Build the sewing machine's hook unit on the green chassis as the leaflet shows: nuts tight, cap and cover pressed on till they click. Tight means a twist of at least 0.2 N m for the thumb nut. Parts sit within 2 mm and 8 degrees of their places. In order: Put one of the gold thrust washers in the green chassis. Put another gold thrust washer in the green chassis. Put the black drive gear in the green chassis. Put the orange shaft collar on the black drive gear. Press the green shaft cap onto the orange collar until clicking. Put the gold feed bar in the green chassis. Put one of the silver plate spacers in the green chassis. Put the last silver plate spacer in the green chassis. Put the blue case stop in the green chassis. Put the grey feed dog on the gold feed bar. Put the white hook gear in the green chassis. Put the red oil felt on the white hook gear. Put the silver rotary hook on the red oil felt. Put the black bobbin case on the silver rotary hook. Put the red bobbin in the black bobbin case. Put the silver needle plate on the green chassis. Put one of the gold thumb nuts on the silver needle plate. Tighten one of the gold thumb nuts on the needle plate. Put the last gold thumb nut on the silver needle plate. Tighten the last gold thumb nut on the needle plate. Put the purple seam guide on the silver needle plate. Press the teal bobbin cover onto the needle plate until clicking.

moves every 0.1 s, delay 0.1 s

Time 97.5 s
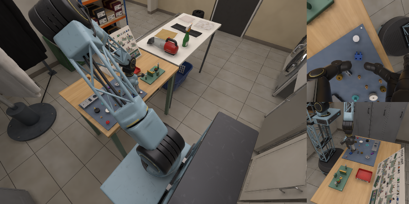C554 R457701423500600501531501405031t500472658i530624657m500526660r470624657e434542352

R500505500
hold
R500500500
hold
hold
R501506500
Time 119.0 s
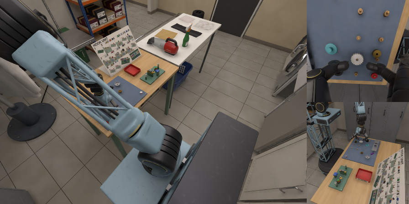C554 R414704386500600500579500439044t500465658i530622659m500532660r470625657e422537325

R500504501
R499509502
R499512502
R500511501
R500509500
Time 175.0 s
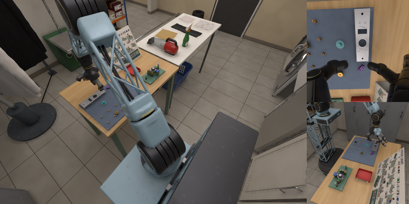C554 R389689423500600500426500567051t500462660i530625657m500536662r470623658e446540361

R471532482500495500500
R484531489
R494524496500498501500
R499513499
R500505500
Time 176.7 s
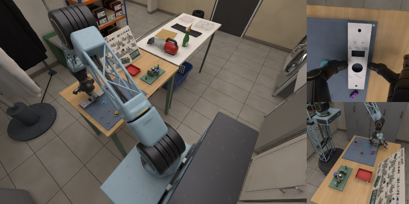C554 R378710416500600500421500562051t500462660i530625657m500536662r470623658e433553364

R500500500
Rt500502498m500499498r500501499
Rt500505498m500495498
Rt500505498
Rt500499500m500496499r500502498
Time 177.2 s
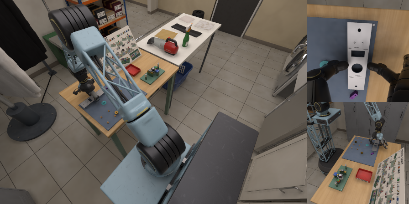C554 R378710416500600500421500562048t500464659i530625657m500534661r470623659e433554364

Rt500500501r500502498
Rt500503499i500495505m500492497r500499501
Rt500507498i500493506m500488495r500495504
Rt500508497i500493506r500492506
Ri500490508m500487495r500491507
Ri500493505r500492506
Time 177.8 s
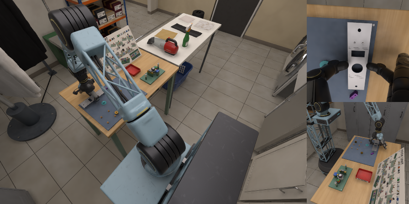C554 R378710416500600500421500562046t500463659i530615665m500533661r470616665e433554364

Rr500492505
Ri500497502r500494504
Ri500496502r500495503
R500498500i500496502r500494503
R500490500i500496502r500496502
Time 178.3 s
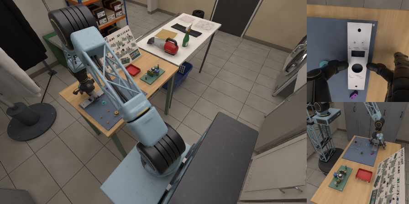C554 R378710416500600500421500562046t500463659i530607671m500533661r470606671e433554364

R501479500t500508496i500495503r500496502
R503466501i500494503r500496502
R507457504
R521455514
R538461523500500500500i500497501r500497501
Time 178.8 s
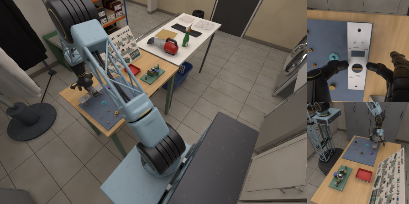C554 R380694418499600500421499562046t500463659i530599675m500533661r470599675e438546361

R550473531
R555484534i500496501r500497501
R557493535
R557497535
R557499535
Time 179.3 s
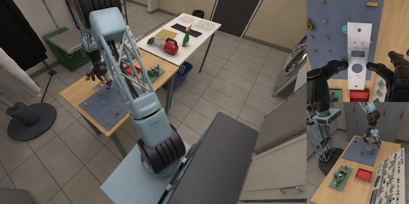C554 R408684434499600500421499562046t500463659i530594676m500533661r470595676e456537364

R557499535
R558500535
R557500535
R557499535
R557498535
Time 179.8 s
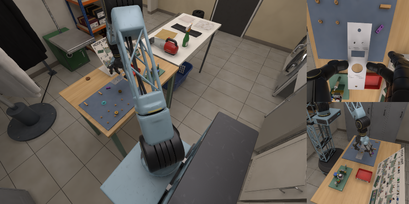C554 R439685453499600500421500562046t500463659i530594676m500533661r470595676e472538373

R558499534
R557500535
R557500534
R557499534
R556500534
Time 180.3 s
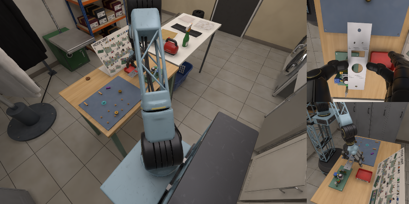C554 R470684472500600500421500562046t500463659i530594676m500533661r470595676e488543382

R554501534
R546506528
R536510522
R520514512
R507515504
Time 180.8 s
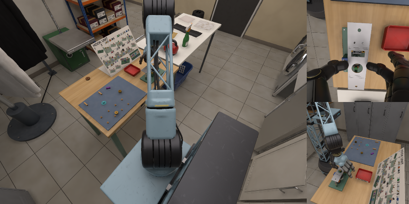C554 R494688486500600499421500562046t500463659i530594676m500533661r470595676e501553391

R500510500
hold
R500499499500500499500
R500499499
hold
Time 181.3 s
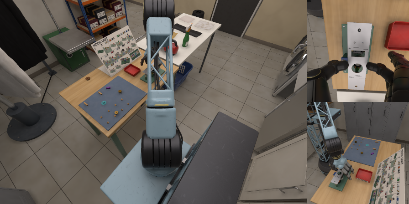C554 R495691487500600500421501562046t500463659i530594676m500533661r470595676e501556393

hold
R500500500
R499502500
R499502500
R500502500
R500501500
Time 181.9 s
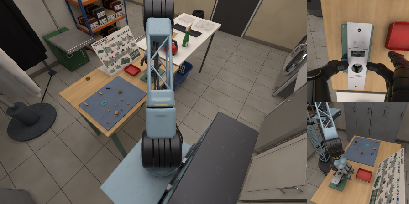C554 R495693487501600499421501562046t500463659i530594676m500533661r470595676e501556393

R500502500
R500502500
R500503499
R500505499
R500507500
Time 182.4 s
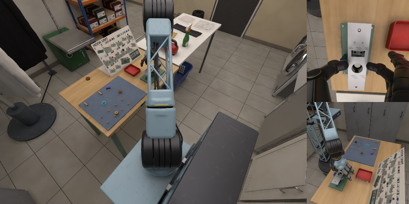C554 R495694487501600500421501562046t500463659i530594676m500533661r470595676e501557394

R500506500
R500503499
hold
hold
R500500500
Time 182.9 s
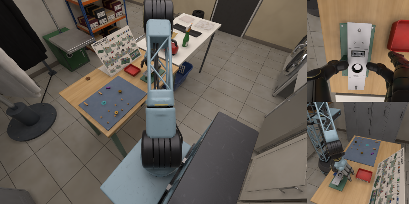C554 R495697487501600500421501562046t500463659i530594676m500533661r470595676e501558395

hold
R500500500t500506497m500491497
Rt500502499m500497499
Rt500500501m500501500
hold
Rt500499501m500502500
Rt500498503i500509496m500503502r500508496
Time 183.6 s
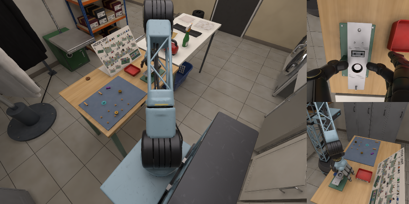C554 R495697487501600500421501562047t500463660i530594676m500533661r470595676e501559395

Rt500499501i500519490r500519490
Rt500500499i500517490r500520488
Ri500516489r500515490
Ri500512491
Rr500506495
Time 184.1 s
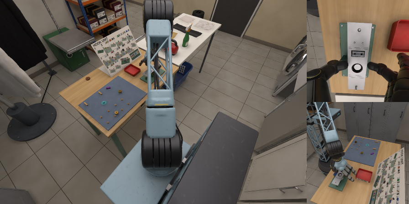C554 R495697487501600500421501562051t500462660i530615664m500536662r470614666e501559395

R500498500i500506496r500505496
R500489500i500504497r500505496
R498479498t500501498i500503498m500499497r500508493
R488475489500498501500t500505499m500495498
R475477480500494501500t500508499m500492499
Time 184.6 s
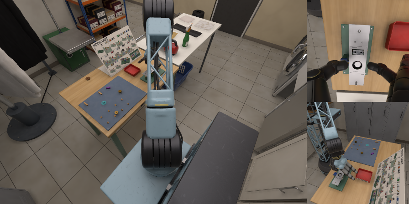C554 R494691486500600500421500561049t500463659i530624658m500535661r470621660e501556393

R462485469501490501500t500509500m500496500
R454493461501487501500m500495500
R449498457501484502500t500502499m500498499
R449500458501482502500t500503499i500498502m500495498r500501499
R449500458500481503500t500501500i500499500m500497500r500502498
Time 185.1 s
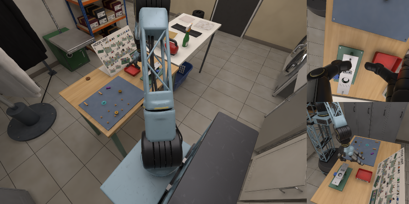C554 R472686468497600502409497542033t500472658i530625657m500528660r470622659e495543383

R450500458500481503500t500500499m500496499
R450501458500481503500t500499500i500501499m500500501r500503497
R450503458500481503500t500500499m500498500
R450509459500482503500t500501501i500503497m500501501r500504496
R454516462500484503500t500501500i500504496r500505496
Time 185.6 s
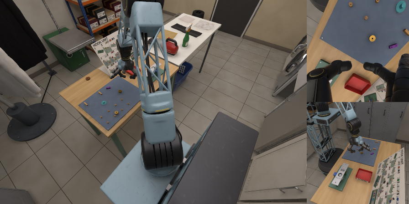C554 R444688445492600501401492507029t500472657i530622660m500524660r470621660e488535375

R463525468499487502500i500504496
R473532477499490502500i500503497r500503497
R484531487500493502500i500503497
R494525495500496501500
R499514498i500503497
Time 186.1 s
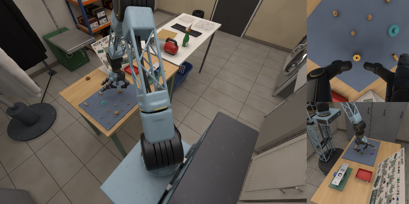C554 R429702433490599499401490487029t500473658i530620661m500525660r470625657e481540378

R500505500
Ri500503497
R500500500i500503497
Ri500503497
Ri500503497
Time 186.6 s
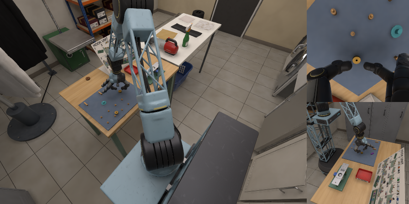C554 R429704433489599499401489487029t500473658i530617664m500525660r470625656e480543380

R500500500i500504496
R501504501
R501509501i500506495
R501512501
R500511500
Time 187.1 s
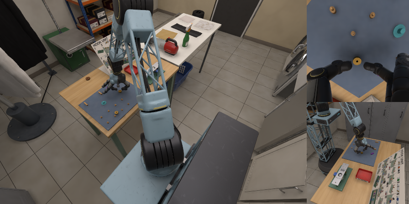C554 R429707433490599499401489487029t500473658i530616664m500525660r470625656e479544381

R500508500i500505496
R500506500i500505496
Ri500505496
Ri500504496
Rt500502500i500503497m500498500
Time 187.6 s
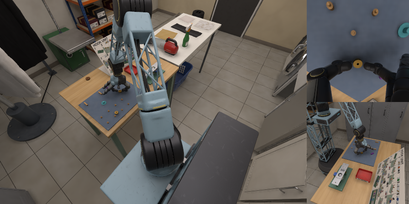C554 R429710433489599499401489487029t500473658i530622659m500525660r470625656e478547383

Rt500505500m500495500
Rm500495500
Rt500504500m500495500
Rt500503500m500495500
Rt500503500m500495500
Rt500499500m500499499
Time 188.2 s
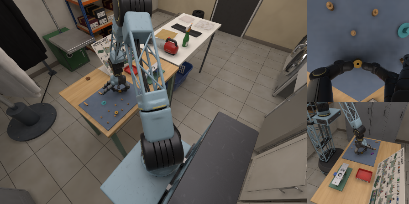C554 R429710433489599499401489487018t500478658i530625657m500519661r470625656e478547383

Rt500500498i500497503m500496497r500496503
Rt500501498i500493506m500495496r500493506
Rt500503499m500494498r500493506
Ri500492506m500495499r500492506
Rt500504499i500492506r500492506
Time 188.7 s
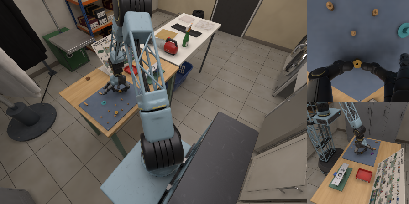C554 R429710433489599499401489487018t500477658i530618662m500518660r470618662e478547383

Ri500492506m500495498r500492506
R500499499i500492505r500492505
R500492499i500493504r500492505
R500481500500499500500i500495503r500493504
R501467501500496500500i500494503r500493504
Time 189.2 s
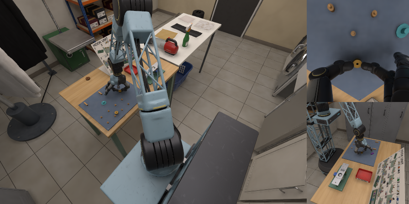C554 R429708433490599499401489487018t500477658i530606670m500518661r470606671e479546382

R504457503500491500500
R514451511500482500500
R526451519500473500500
R538461528499466500500
R546475532499462500500
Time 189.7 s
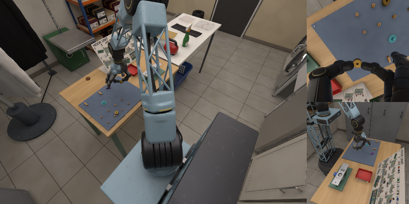C554 R437685438491600497411490456018t500477658i530601673m500518661r470600674e491535375

R549487535499461500500
R549494534500462500500
R550498535500462500500
R552500536500462500500
R551503536501467500500
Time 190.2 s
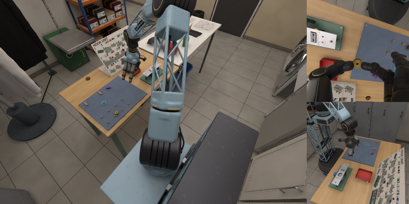C554 R463679456496599491462490408018t500477658i530601673m500518661r470600674e514542382

R544505531501475500500
R532508522501483499500
R520511513501490499500
R509511506501495500500
R503506502
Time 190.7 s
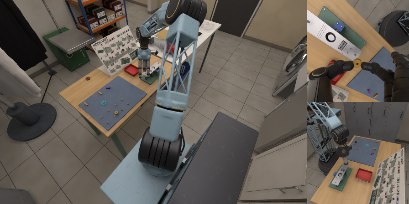C554 R481683468499600491498491400018t500477658i530601673m500518661r470600674e526552388

hold
hold
R499500500500500499500
R500500500
hold
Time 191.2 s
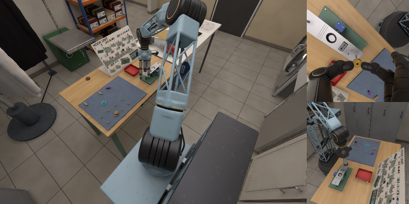C554 R481684469500600491498491400018t500477658i530601673m500518661r470600674e526553389

R500502499
R499507500
R499511500501500501500
R500511500
R501509500
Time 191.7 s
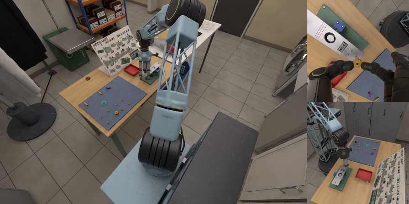C554 R481687469499600492498492400018t500477658i530601673m500518661r470600674e526554389

R500507500
R499505500
R499503499
R499502500
R500502500
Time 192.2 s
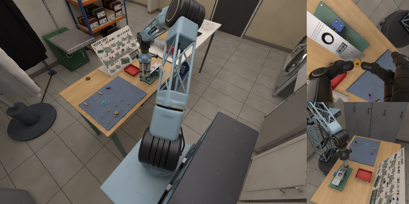C554 R481691469499600492498492400018t500477658i530601673m500518661r470600674e526556391

R500502500
R500503499
R499503500e502504502
R500503500
R500503500
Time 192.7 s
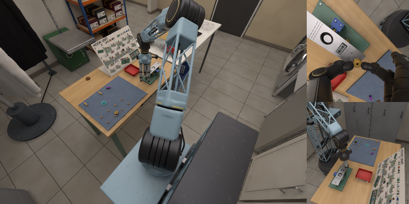C554 R481692469499600492498492400017t500477658i530601673m500518661r470600674e527557391

R500503499i500499501m500495498
Rt500503499
hold
Rt500503499
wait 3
R500500500
hold
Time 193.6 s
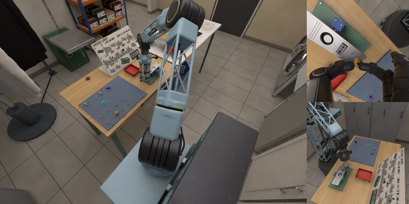C554 R481693469499600492498492400009t500479657i530600674m500511658r470600674e527557391

Rt500504499m500498500
hold
Rt500504499
Rm500499500
hold
R500500498
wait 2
Rt500504498m500499499
R500500498500503500500t500505498i500497501m500497499r500497501
R500500498500521500500r500496502
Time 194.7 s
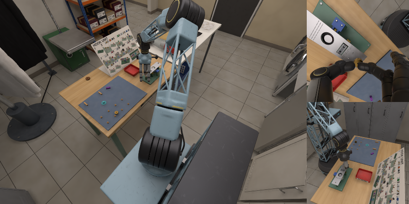C554 R481693470499600492498492400005t500481658i530600674m500509658r470600674e527557392

R500500498500540500500t500507498i500496502m500496499r500496502
R500500498500549500500
R500500497500550500500i500498501r500498501
R499500497500550500500t500506497
R499500497500550500500i500499500
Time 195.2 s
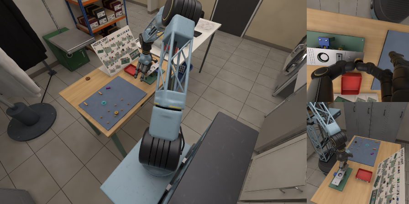C554 R481693470494600495437492423000t500482658i530596676m500505656r470596676e521553389

R498500497500551500500
R498500497500551500500r500499500
R497500497500550500500
R497500498500550500500t500507497m500498500
R497500498500549500500
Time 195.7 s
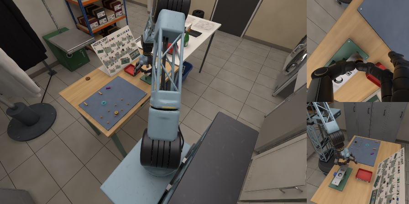C554 R482693469492600502400492505000t500482658i530595676m500505656r470594676e510546386

R496500498500548499500
R496500499500548499500
R496499500500548500500
R496499500500549500500
R497500501500549499500
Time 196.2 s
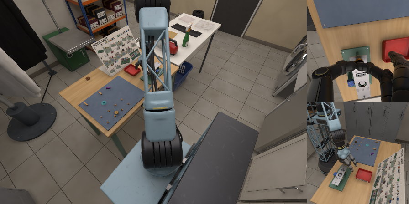C554 R482693469496600507442492581000t500483658i530595676m500504657r470594676e494542382

R497500501500548499500t500506498i500497501m500499500r500497501
R497499502501548499500t500504499i500502499m500502502r500502499
R498499502501548499500i500508496r500509496
R498500502500548499500i500513494m500500501r500513494
R499500503500549499500t500506497i500509496m500497498r500509496
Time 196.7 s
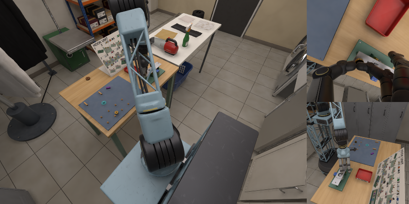C554 R481692468503600507527492596000t500484658i530597675m500506658r470596675e475544380

R500500503500549499500t500506497i500501500m500496498r500500499
R500500502501548499500i500494503m500496498r500495503
R501500503501548499500t500507496m500496498r500493503
R502500503500549499500t500507497i500495503r500494503
R502500503500549499500i500495502r500495502
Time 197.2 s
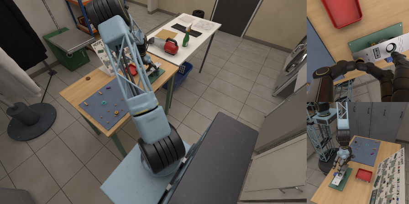C554 R480692468507600502592492539000t500484659i530600674m500504658r470600674e458551379

R503500503500548499500
R504500502500548499500i500497501r500498501
R504500502500549499500
R504500501500549499500t500507496
R505501500500548499500
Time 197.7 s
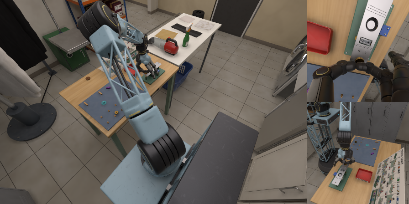C554 R480692469506600495588492453000t500484659i530595676m500504658r470595676e448560380

R505501499500548500500
R505501498500549500500
R505501498500549500500
R504501497499540499500
R502501497499521500500
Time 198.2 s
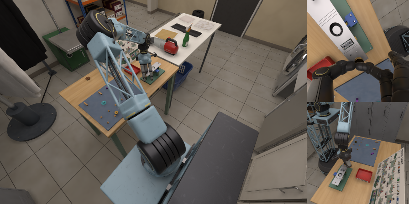C554 R480692470500600493518493402000t500483659i530595676m500503657r470595676e442567381

hold
hold
hold
Rt500505497i500506497m500502500r500507497
Rt500498498i500517491m500511502r500520489
Rt500493499i500522487m500518502r500518490
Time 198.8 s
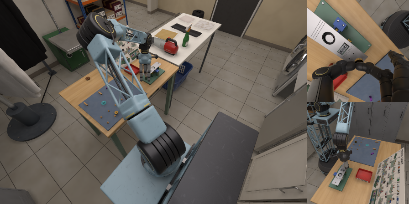C554 R481692470499600493500493400000t500483659i530596676m500504658r470596676e441568382

Rt500492500i500519487m500517502r500519487
Rt500492501i500515489m500510501r500514489
Rt500496500m500505501
Rt500499499
Rm500501500
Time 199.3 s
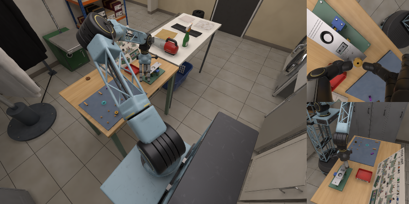C554 R481693469499600492500492400025t500474659i530623658m500522660r470623659e441568382

hold
R500500499500498500500
R501500499500482500500
R502501499500464500500
R502501499500454500500
R501500499500453500500
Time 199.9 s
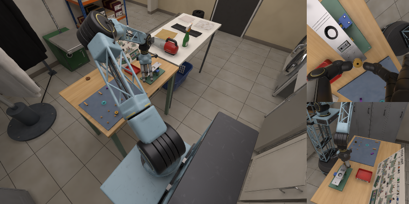C554 R481693469501600492527492404026t500474658i530624657m500523660r470624657e443567382

R500499499500453500500
R499499500500452500500
R500500500500452500500
R500499500500453500500
R500500500500453500500e513486497
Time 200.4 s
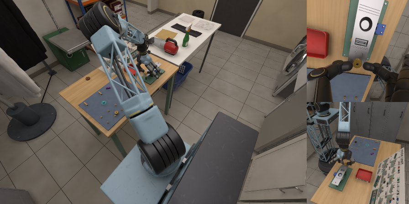C554 R481693469507600496592492461026t500474658i530624657m500523660r470624657e450559381

R500500500500453500500
R499500500500453501500
R500499500500453501500
R500499499500453500500
R499499500500453500500
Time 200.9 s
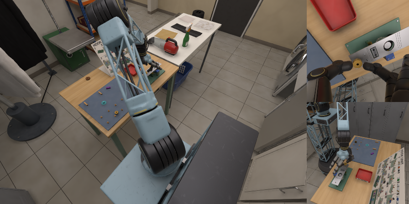C554 R481693469508600503588492547026t500474658i530624657m500523660r470624657e460551380

R499500499500453501500
R501500499500453501500
R500499500500453501500
R500500500500453501500
R500500500500453501500
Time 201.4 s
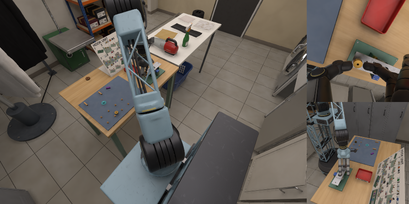C554 R481693469503600508519492598026t500474658i530624657m500523660r470624657e475544381

R501499499500453501500
R500499499500453501500
R500500500500453500500
R500501500499452500500
R500501500499451501500
